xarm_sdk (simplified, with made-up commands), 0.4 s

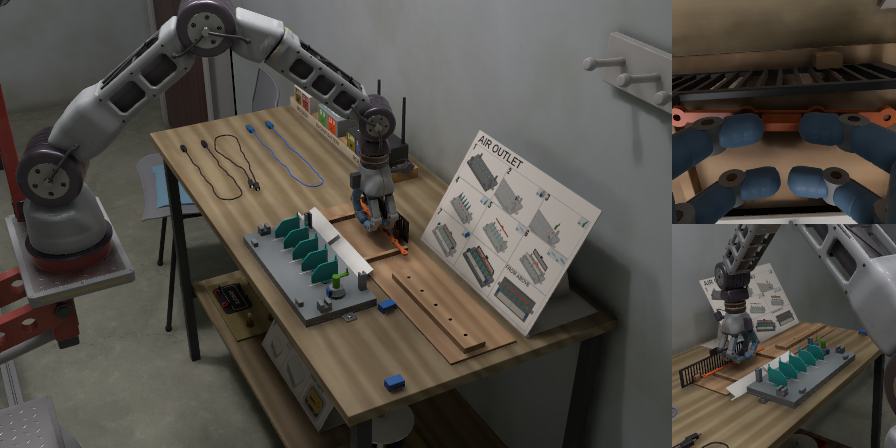R 908 -215 28, 0 0 -100, -3 -100 0, 20, tips 19 -19 131, 18 17 131, -18 10 129, -18 -10 129. Base. Camera 175 -1574 980, 37 77 -52, 90 -44 -1
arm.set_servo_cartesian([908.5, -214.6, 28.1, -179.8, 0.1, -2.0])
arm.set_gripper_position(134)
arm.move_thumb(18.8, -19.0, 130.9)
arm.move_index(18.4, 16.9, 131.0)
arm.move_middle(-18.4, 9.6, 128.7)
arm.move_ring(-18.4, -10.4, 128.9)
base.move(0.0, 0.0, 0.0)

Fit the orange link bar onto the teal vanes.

arm.set_servo_cartesian([876.2, -214.0, 28.6, -179.7, 0.2, -2.0])
arm.set_gripper_position(32)
arm.move_thumb(18.0, -16.6, 130.5)
arm.move_index(18.4, 12.7, 129.8)
arm.move_middle(-18.4, 11.6, 129.7)
arm.move_ring(-18.4, -12.4, 129.9)
base.move(0.0, -0.1, 0.0)
